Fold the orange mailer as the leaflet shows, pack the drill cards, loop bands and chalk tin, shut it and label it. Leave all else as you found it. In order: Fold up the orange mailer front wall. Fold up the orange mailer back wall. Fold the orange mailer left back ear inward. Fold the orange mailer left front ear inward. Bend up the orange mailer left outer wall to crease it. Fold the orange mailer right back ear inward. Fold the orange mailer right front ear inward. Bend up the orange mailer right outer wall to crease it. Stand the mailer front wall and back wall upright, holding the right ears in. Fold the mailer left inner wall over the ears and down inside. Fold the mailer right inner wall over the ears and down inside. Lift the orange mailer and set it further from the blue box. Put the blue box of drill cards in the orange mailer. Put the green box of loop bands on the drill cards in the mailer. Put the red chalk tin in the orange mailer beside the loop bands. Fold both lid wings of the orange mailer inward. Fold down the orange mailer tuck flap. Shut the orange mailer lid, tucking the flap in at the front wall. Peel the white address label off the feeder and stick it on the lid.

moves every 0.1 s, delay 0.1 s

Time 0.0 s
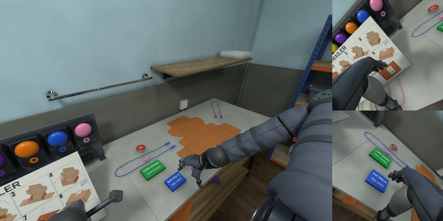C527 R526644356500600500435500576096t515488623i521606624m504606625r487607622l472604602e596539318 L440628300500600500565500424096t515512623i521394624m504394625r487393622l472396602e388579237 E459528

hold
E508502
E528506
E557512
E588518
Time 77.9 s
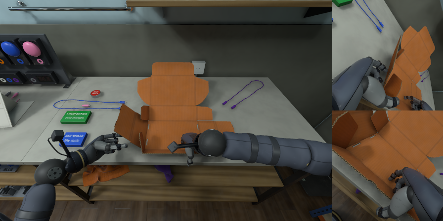C545 R520635318494599488485511598051t515505624i516598624m506544574r490540566l479539560e606580280 L460617323596513525528454415047t515495625i515410626m506456574r490460566l478461560e413624213 E510545

Ri499495502
Ri499493502
Ri500492502 L501501502
Ri500491501 L501502502
Ri500490501
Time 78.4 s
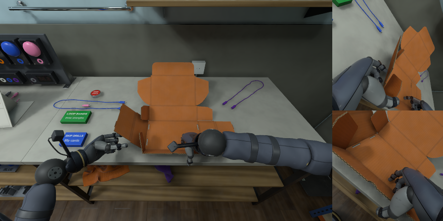C545 R520635318494599489485510598050t515505624i515595625m506544574r490540566l479539560e606579280 L460617323596512524527454415047t515496625i515411625m506456574r490460566l478461560e413625213 E510545

Ri500489501
Ri500488501
Ri500487501
Ri500486501 Le494497500
Ri500485501 L500500501e481491500
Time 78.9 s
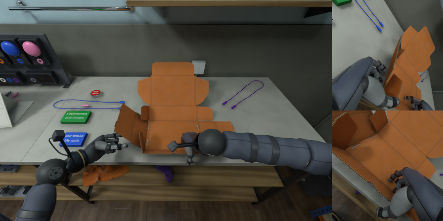C545 R520635319494599489485510598049t515505624i515594625m506544574r490540566l479539560e606579280 L460618323596512524527454415047t515495625i515411625m506456574r490460566l478461560e414625213 E510545

Ri500484501 Le471485501
Ri500483500 Le469482502
Ri500482500 Le471482503
Ri500483500 Le480488503
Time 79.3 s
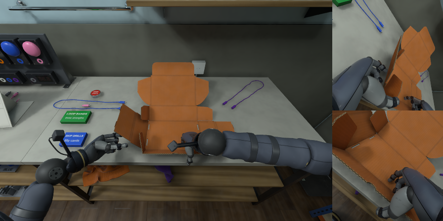C545 R520635319494599489485510598048t515505624i515592625m506544574r490540566l479539560e606579280 L460618323596512524527454415047t515495625i515411625m506456574r490460566l478461560e403619214 E510545

Ri500484500
hold
hold
Ri501490501 L490500486
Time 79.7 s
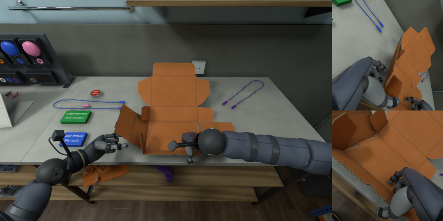C545 R520635319494599489485510598044t515505624i514584625m506544574r490540566l479539560e606579280 L460618323596512524527454415047t515496625i515411625m506456574r490460566l478461560e398616214 E510545

Ri501492501 L483500472500501500500t500505500i500495500
Ri501494501 L500497466502507497500
R502506496t500501500i501496501 L522495468504513494500
R502487497i501496500e500487505 L533493472505515494500
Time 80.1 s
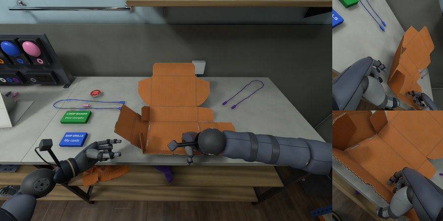C545 R520635319494599488485511598043t515505624i514583626m506544574r490540566l479539560e606579280 L457617313597511521523455414053t515499625i515407625m506456574r490460566l478461560e395608205 E510545

R501464498i501496500 L536491475505516495500
R500446500i500505500 L538488480505517497500
R501447500499500501500t500501500i500507500 L540486487506518499500
R511468510499502507500 L543485497506517501500
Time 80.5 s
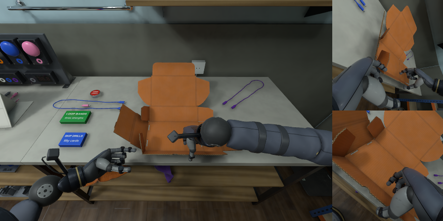C545 R520622318495599486485513598042t515506624i515581626m506544574r490540566l479539560e606571282 L472613301600503498499461408054t515500625i515406625m506456574r490460566l478461560e394608205 E510545

R523490520499504513500 L545484504506517503500e500522554
R531502524499504516500i500501499 L545483508507516505500e506524562
R531504523500504518500 L544483509507515507500e511522567
R529506522500504518500 L541485507507514509500
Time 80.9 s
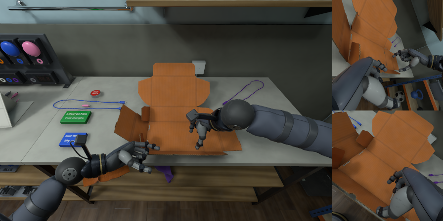C545 R526613323482597485487513598043t515507624i515586626m506544574r490540566l479539560e616570274 L489607300597506475478468408054t515500625i515406625m506456574r490460566l478461560e394617227 E510545

R529507522499504517500 L538487504507513511500
R529509522499504516500 L533491498506511513500
R529510522499504515500e510504482 L529493493506510514500
R528510522498504513500 L525496490506509514500
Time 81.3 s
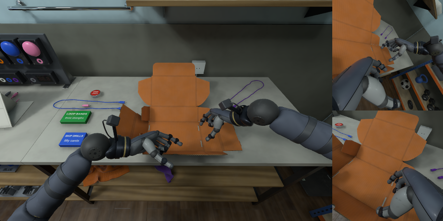C545 R540616334454588486490511599044t515507624i515586625m506544574r490540566l479539560e624573261 L507601300586525456462473411054t515500625i515406625m506456574r490460566l478461560e402622254 E510545

R528508523497504513500 L520499491506508515500
R528508523496505513500 L515502493507507515500
R528508523496505513500 L512504496507506516500
R527509522495505512500 L509506500507505516500
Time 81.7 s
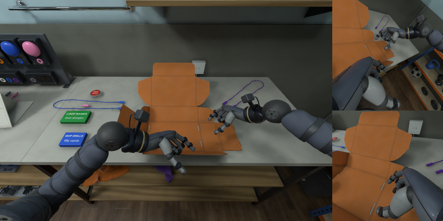C545 R552619344437576486494513599044t515507624i515586625m506544574r490540566l479539560e625576257 L516602296572548450457473414054t515500625i515406625m506456574r490460566l478461560e411621273 E510545

R527509522494505512500 L506507504507503516500
R524510524494505510500 L502509506507502517500
R521511526493505509500 L499509508508502517500
R516513528492505508500 L495510509508501516500
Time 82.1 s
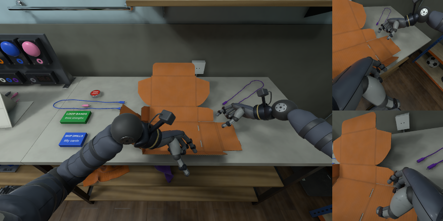C545 R563623354423562486498521598044t515507624i515586625m506544574r490540566l479539560e621582260 L518606297555569452460472413054t515500625i515406625m506456574r490460566l478461560e419617286 E510545

R510514529492505507500 L491511509508500516500
R498514526492506506500 L487510510508499516500
R487514520492506506500 L484509511508498516500
R480512512493505505500 L481508514508496516500e494479518
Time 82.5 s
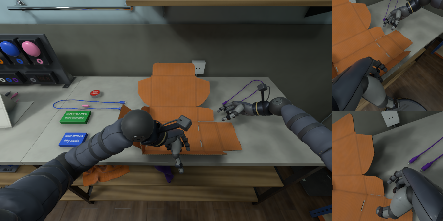C545 R566628366415551485502533595044t515507624i515586625m506544574r490540566l479539560e611586271 L514611302536585462466474410054t515500625i515406625m506456574r490460566l478461560e422611294 E510545

R478509505495503503500 L479507516509496515500e487469522
R478507501497503502500e495502503 L478505519509496514500e484464522
R480505499498502502500 L478503520508495513500e486464519
R488502499499501502500 L479500520507495512500e487464517
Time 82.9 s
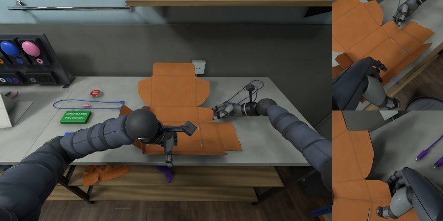C545 R557632369412544485505540591044t515507624i515586625m506544574r490540566l479539560e606588275 L504614309517595475477479405054t515500625i515406625m506456574r490460566l478461560e418599303 E510545

L482502518507496510500e490474511
L489515512e492493499
L497530504501499502500e492509492
L499539500
